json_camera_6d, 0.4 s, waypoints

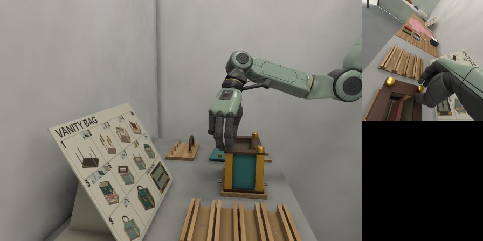R 139 69 816, -1 98 19, -49 16 -86, 27, tips 19 33 149, 30 79 150, 8 79 149, -13 48 79. Base. Camera 373, -1 -98 -18
{"arm": {"position": [0.139, 0.069, 0.816], "rotation": [0.872, 0.097, -0.480, -0.490, 0.162, -0.857], "gripper": 0.027, "thumb": [0.019, 0.033, 0.149], "index": [0.030, 0.079, 0.150], "middle": [0.008, 0.079, 0.149], "ring": [-0.013, 0.048, 0.079]}, "base": [0.000, 0.000, 0.000]}

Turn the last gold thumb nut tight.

{"arm": {"position": [0.139, 0.069, 0.817], "rotation": [0.990, -0.033, 0.140, 0.144, 0.177, -0.974], "gripper": 0.028, "thumb": [0.019, 0.033, 0.149], "index": [0.030, 0.079, 0.150], "middle": [0.008, 0.080, 0.149], "ring": [-0.013, 0.049, 0.080]}, "base": [0.000, 0.000, 0.000]}
